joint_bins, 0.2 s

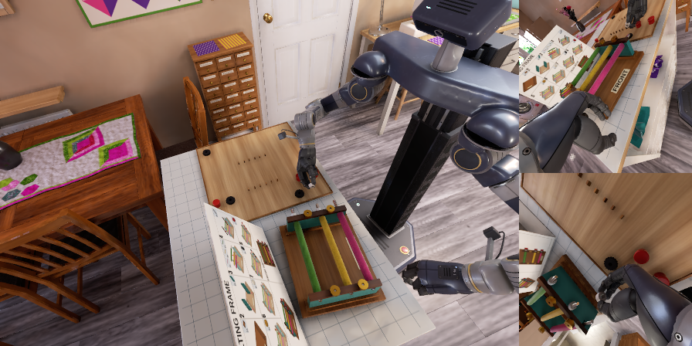R joints 72 46 -84 121 70 -74 134, 417 -76 947, 23 96 -17, 22 -22 -95, 9, tips 14 35 124, 24 61 126, 6 57 124, -10 43 56, -22 42 51. L joints 92 68 -68 102 98 -88 -43, 384 362 963, 0 0 -100, -64 77 0, 32, tips 15 -23 124, 24 -70 125, 6 -70 125, -10 -40 66, -21 -39 59. Torso joints 538. Base. Camera 805 379 1715, -25 -60 -76, -87 49 -10

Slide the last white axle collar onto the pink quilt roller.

150 101 94 145 105 143 146 0 128 129 127 128 127 127 128 127 128 128 128 128 128 128 128 128 128 128 128 128 128 128 85 128 128 128 128 128 128 128 128 128 128 128 128 128 128 128 129 128 128 128
